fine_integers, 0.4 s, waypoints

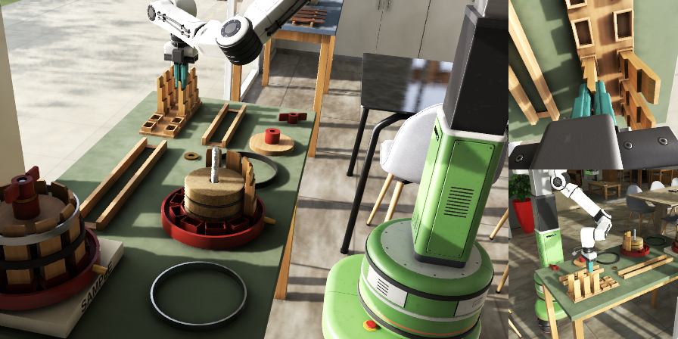R 774 -63 122, 0 0 -100, 100 0 0, 8. Base. Camera 290 1507 692, 13 -88 -47, -98 -18 7
77375,-6335,12239,22197,22229,-49,790,0,0,0

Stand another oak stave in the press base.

76854,-5618,16224,22187,22220,-35,0,6,-8,-2
